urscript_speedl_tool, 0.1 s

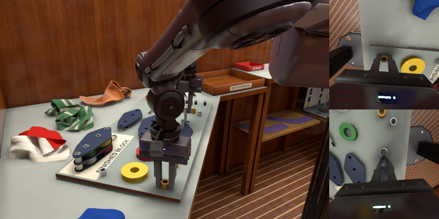R 77 330 832, 0 100 0, 96 0 -28, 17. L 3 385 491, 0 100 0, -96 0 28, 21. Base. Camera 416, 0 37 93, 100 0 0

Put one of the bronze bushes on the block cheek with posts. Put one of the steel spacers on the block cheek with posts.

speedl(in_tool([-0.001, -0.003, 0.047, 0.00, 0.00, 0.00]), a=5) # right
rq_move(237) # right
speedl(in_tool([0.000, 0.000, 0.000, 0.00, 0.00, 0.00]), a=5) # left
rq_move(232) # left
set_base([0.000, 0.000, 0.00])
